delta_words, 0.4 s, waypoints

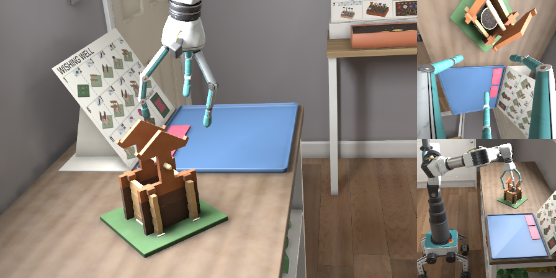R -97 388 1114, -17 96 20, -76 -26 60, 127, tips 0 -70 200, 60 35 199, -60 35 200. Base. Camera 1383, -4 38 92, 100 10 0

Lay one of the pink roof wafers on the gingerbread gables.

R left 6 down 65 away 169 tipnear 6 ccw 14 tipright 9 open 21t500489500i509506500m491505500 B500500500
